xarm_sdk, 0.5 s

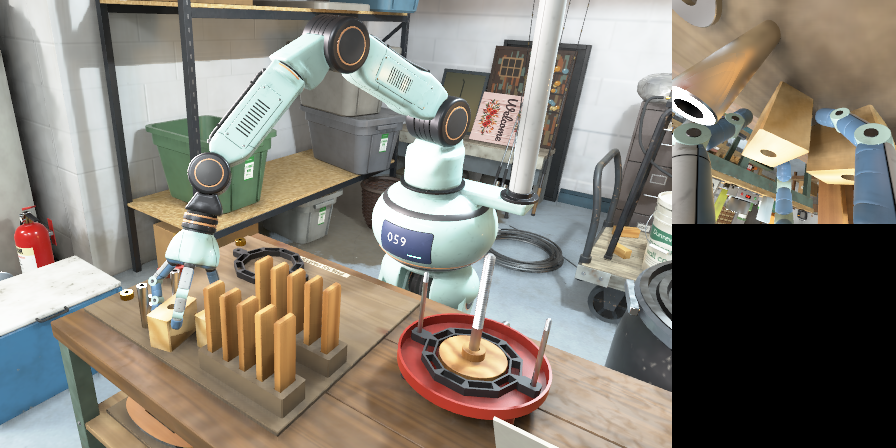R 690 -114 52, 44 13 -89, -28 96 0, 79, tips 0 -47 147, 41 24 147, -41 24 147. Base. Camera 1120 529 549, -74 -54 -39, -60 80 4
arm.set_servo_cartesian([690.5, -113.6, 52.2, 179.7, 27.6, -163.9])
arm.set_gripper_position(471)
arm.move_thumb(0.0, -47.2, 146.9)
arm.move_index(41.3, 23.8, 146.8)
arm.move_middle(-41.0, 23.6, 146.8)
base.move(0.0, 0.0, 0.0)

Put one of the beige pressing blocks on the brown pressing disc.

arm.set_servo_cartesian([690.5, -113.5, 52.3, 179.7, 27.6, -163.9])
arm.set_gripper_position(264)
arm.move_thumb(0.0, -18.0, 145.2)
arm.move_index(27.1, 15.2, 146.5)
arm.move_middle(-27.0, 15.1, 146.5)
